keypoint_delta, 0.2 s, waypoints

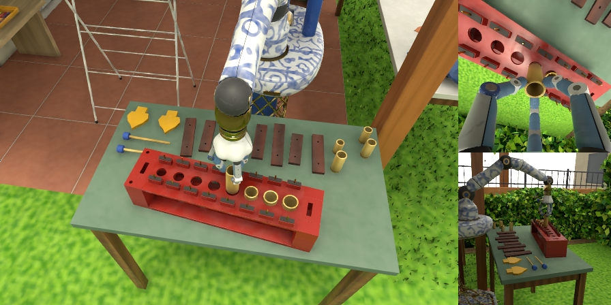R 9 684 468, 0 100 0, 96 0 -28, 31, tips 0 -23 146, 21 12 146, -21 12 147. Base. Camera 901, 0 79 61, 100 0 0

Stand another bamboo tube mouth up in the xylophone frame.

R500506501514500496485500504t500506498i492496497m509496497
